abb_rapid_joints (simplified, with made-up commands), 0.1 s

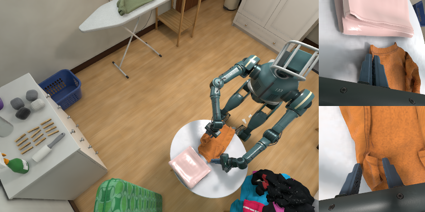R joints 88 12 -101 59 94 -80 47, 575 -76 759, 0 -1 -100, 0 100 -1, 41. L joints 61 3 -19 29 59 -63 159, 706 75 736, 37 -64 -68, -39 -77 50, 3. Torso joints 261. Base. Camera 1215 -14 2134, -34 -33 -88, -73 68 2
T_ROB_R: MoveAbsJ [87.8,12.1,-100.7,58.7,93.7,-79.6,46.7], v10, fine, tool0;
T_ROB_R: g_MoveTo 40.6;
T_ROB_L: MoveAbsJ [61.1,2.6,-19.0,29.1,59.2,-62.7,159.4], v10, fine, tool0;
T_ROB_L: g_MoveTo 2.8;
Set_torso [260.8];
Set_base [0.0,0.0,0.0];

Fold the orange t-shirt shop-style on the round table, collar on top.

T_ROB_R: MoveAbsJ [86.3,11.6,-101.5,57.6,93.2,-77.9,46.2], v150, fine, tool0;
T_ROB_L: MoveAbsJ [61.1,2.7,-19.1,29.4,59.1,-62.8,159.8], v20, fine, tool0;
T_ROB_L: g_MoveTo 0.0;
Set_torso [259.3];
Set_base [-0.2,0.0,0.0];
